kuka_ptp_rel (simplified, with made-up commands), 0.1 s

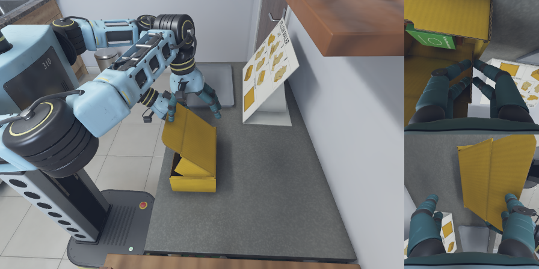R joints 102 11 -86 77 93 -95 -113, 510 9 1088, 13 0 -99, -99 0 -13, 112, tips 19 -66 131, 19 66 131, -19 67 131, -19 -66 131. L joints 81 39 -98 132 26 -91 16, 473 89 979, 77 2 -64, -11 99 -11, 1, tips 18 9 132, 19 -8 131, -19 -9 132, -19 9 131. Torso joints 709. Base. Camera 585 -465 1494, -8 69 -72, 100 8 -4

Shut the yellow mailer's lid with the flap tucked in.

R: PTP_REL {A1 0.01, A2 0.05, A3 0.01, A4 0.10, A5 0.01, A6 0.00, A7 0.05}
L: PTP_REL {A1 0.00, A2 -0.02, A3 0.00, A4 0.04, A5 -0.01, A6 -0.06, A7 0.02}
L: GRIP(17.0)
L: SET_thumb({thumb_x 0.0, thumb_y 6.5, thumb_z -1.0})
L: SET_index({index_x 0.0, index_y -8.0, index_z -0.9})
L: SET_middle({middle_x 0.0, middle_y -8.2, middle_z -0.8})
L: SET_ring({ring_x 0.0, ring_y 7.4, ring_z -0.9})
